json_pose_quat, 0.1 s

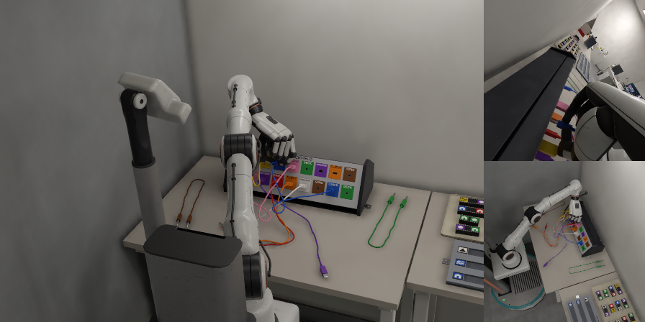R 660 125 132, -27 -1 -96, -6 -100 2, 0, tips 19 53 153, 26 80 157, 9 65 89, -14 62 79, -31 60 72. Base. Camera -1006 -510 1178, 79 36 -50, 38 -92 -7
{"arm": {"position": [0.660, 0.125, 0.132], "rotation": [0.007, 0.991, -0.029, -0.134], "gripper": 0.000, "thumb": [0.019, 0.053, 0.153], "index": [0.026, 0.080, 0.157], "middle": [0.009, 0.065, 0.089], "ring": [-0.014, 0.062, 0.079], "little": [-0.031, 0.060, 0.072]}, "base": [0.000, 0.000, 0.000]}

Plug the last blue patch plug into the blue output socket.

{"arm": {"position": [0.664, 0.123, 0.125], "rotation": [0.002, 0.989, -0.020, -0.145], "thumb": [0.028, 0.077, 0.139], "index": [0.032, 0.054, 0.140]}}
